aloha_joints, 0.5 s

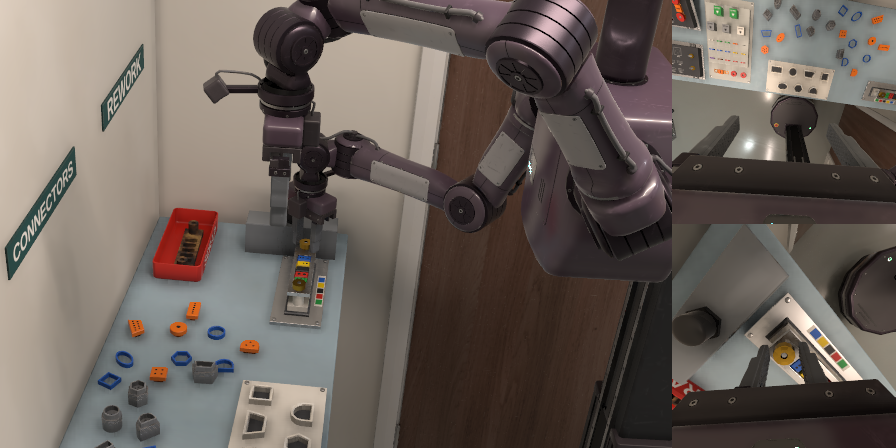R joints 15 9 37 75 -42 -93 -46, 468 -458 75, 0 0 -100, -76 66 0, 36. L joints 147 19 -133 88 -75 53 145, 508 153 522, 0 0 -100, 0 -100 0, 110. Torso joints 928. Base. Camera 477 1272 1138, -3 -86 -51, -100 0 7
[2.569, 0.326, -2.326, 1.542, -1.310, 0.927, 2.539, 1.00, 0.267, 0.160, 0.651, 1.306, -0.724, -1.620, -0.799, 0.33, 0.928, 0.000, 0.000, 0.000]

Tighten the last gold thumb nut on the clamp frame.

[2.570, 0.326, -2.326, 1.542, -1.311, 0.927, 2.539, 1.00, 0.338, 0.263, 0.649, 1.151, -1.250, -1.573, -1.398, 0.33, 0.928, 0.000, 0.000, 0.000]
